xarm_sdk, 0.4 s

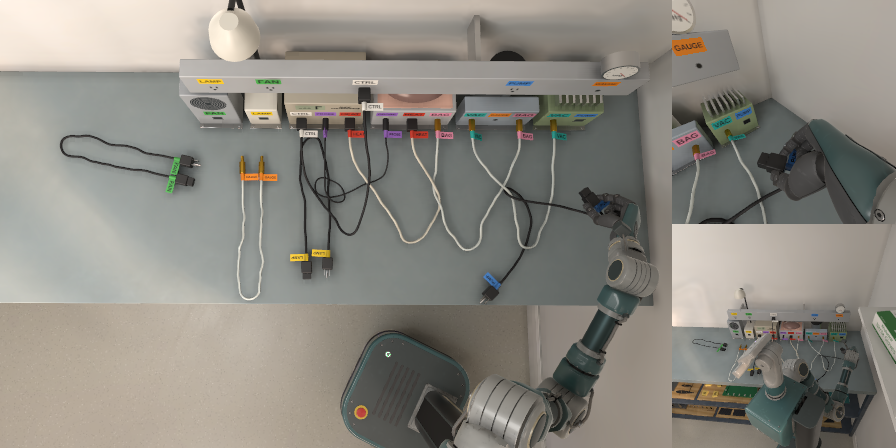R -54 -669 961, 56 -31 -77, -48 -87 1, 10, tips 17 29 124, 16 63 125, 6 45 63, -10 43 56, -22 42 51. Base. Camera 394 -218 2125, 6 -12 -99, -90 -44 0
arm.set_servo_cartesian([-54.1, -669.4, 961.4, 179.6, -39.9, -28.8])
arm.set_gripper_position(89)
arm.move_thumb(16.7, 29.1, 123.5)
arm.move_index(15.8, 63.3, 125.0)
arm.move_middle(6.1, 44.9, 63.1)
arm.move_ring(-10.0, 43.1, 56.0)
arm.move_little(-22.0, 42.1, 50.7)
base.move(0.0, 0.0, 0.0)

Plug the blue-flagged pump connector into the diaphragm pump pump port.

arm.set_servo_cartesian([-39.3, -718.5, 942.8, 180.0, -39.0, -46.6])
arm.set_gripper_position(0)
arm.move_thumb(19.6, 60.2, 110.5)
arm.move_index(21.4, 31.4, 109.5)
arm.move_middle(6.0, 45.0, 63.2)
arm.move_ring(-10.2, 42.5, 55.8)
arm.move_little(-21.7, 42.1, 50.6)
base.move(0.1, 0.1, 0.0)
